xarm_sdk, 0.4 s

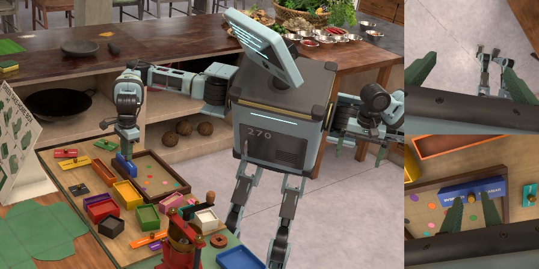R 368 -484 893, -1 1 -100, -58 -81 0, 30. L 355 306 1104, 1 0 -100, 0 -100 0, 110. Base. Camera 1802 228 1875, -84 -25 -48, -33 94 9
right.set_servo_cartesian([368.5, -484.3, 893.5, -179.8, 0.7, -35.5])
right.set_gripper_position(235)
left.set_servo_cartesian([355.2, 305.7, 1103.6, 179.8, -0.5, 0.1])
left.set_gripper_position(850)
base.move(0.0, 0.0, 0.0)

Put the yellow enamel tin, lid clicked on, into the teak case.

right.set_servo_cartesian([375.6, -517.7, 910.8, -180.8, 0.4, -20.2])
